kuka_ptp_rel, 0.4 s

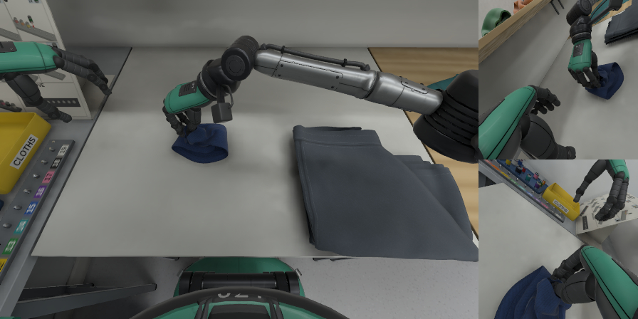R joints 86 23 -83 97 88 -49 -17, 454 127 844, 0 14 -99, 7 99 14, 0, tips 15 41 125, 21 53 126, 4 52 125, -13 47 122, -28 48 109. L joints 88 100 -74 122 120 -48 -36, 446 298 945, 13 -16 -98, -65 73 -21, 73, tips 15 -3 124, 21 -91 125, 4 -91 125, -13 -92 122, -27 -93 108. Torso joints 182. Base. Head 0 48. Camera 163 0 1209, 50 0 -86, 0 -100 0

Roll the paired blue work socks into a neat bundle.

R: PTP_REL {A1 -0.11, A2 -0.65, A3 -0.12, A4 -0.56, A5 -0.27, A6 0.13, A7 0.11}
R: GRIP(2.3)
R: SET_thumb({thumb_x -5.3, thumb_y -42.1, thumb_z 22.5})
R: SET_index({index_x 2.1, index_y 27.5, index_z 11.5})
R: SET_middle({middle_x -0.5, middle_y 15.1, middle_z 5.6})
R: SET_ring({ring_x 0.0, ring_y 9.0, ring_z -0.1})
R: SET_little({little_x -0.1, little_y 9.0, little_z 0.5})
L: GRIP(73.5)
